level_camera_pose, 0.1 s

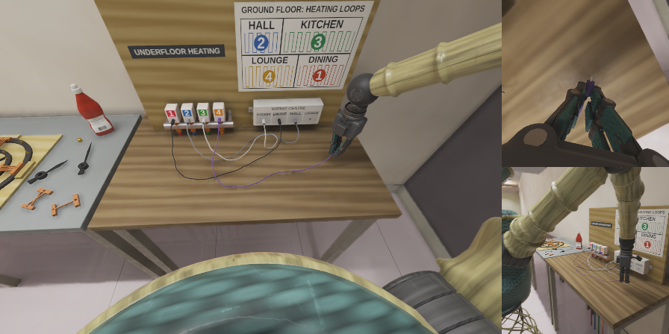R 316 517 527, 1 100 -1, 63 -1 -78, 12. Base. Head -12 49. Camera 593, 0 76 65, 100 0 0
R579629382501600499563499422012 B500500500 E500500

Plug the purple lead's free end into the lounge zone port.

R575627389500600499584499445000 E501500
